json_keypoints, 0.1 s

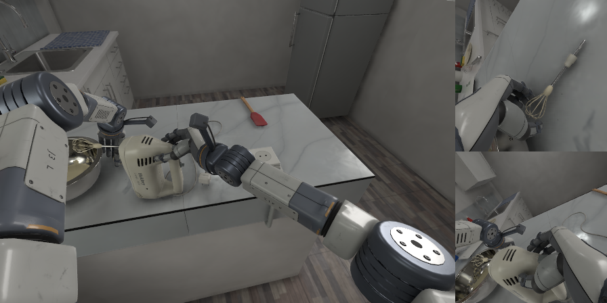R 414 370 163, -32 85 -41, 93 37 3, 44, tips 15 18 124, 21 77 125, 4 77 125, -13 75 122, -27 73 109. L 428 606 24, -32 8 -94, -65 -75 16, 38, tips 15 -20 124, 21 -73 126, 4 -73 126, -13 -74 122, -28 -76 109. Camera 116 39 508, 68 35 -65, 46 -89 0
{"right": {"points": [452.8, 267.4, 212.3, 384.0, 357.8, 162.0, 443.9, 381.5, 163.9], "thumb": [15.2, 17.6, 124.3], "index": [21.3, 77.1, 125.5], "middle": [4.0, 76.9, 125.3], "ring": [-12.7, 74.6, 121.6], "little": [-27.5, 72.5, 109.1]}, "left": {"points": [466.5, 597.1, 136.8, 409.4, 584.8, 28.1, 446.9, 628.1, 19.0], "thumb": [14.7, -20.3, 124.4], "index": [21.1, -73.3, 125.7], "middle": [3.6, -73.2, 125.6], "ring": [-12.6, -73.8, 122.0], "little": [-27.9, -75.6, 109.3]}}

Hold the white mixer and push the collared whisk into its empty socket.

{"right": {"points": [452.2, 267.7, 212.3, 390.0, 360.7, 162.2, 436.4, 379.0, 163.6], "thumb": [16.2, 32.4, 122.4], "index": [21.1, 68.5, 124.5], "middle": [4.1, 71.4, 124.2], "ring": [-12.6, 71.8, 120.7], "little": [-27.4, 72.4, 109.1]}, "left": {"points": [467.6, 596.9, 138.1, 410.3, 584.4, 29.4, 448.1, 628.1, 20.2], "thumb": [14.9, -20.2, 124.4], "index": [21.1, -73.6, 125.2], "middle": [3.6, -73.3, 125.6], "ring": [-12.5, -73.9, 121.9], "little": [-27.8, -75.9, 109.2]}}
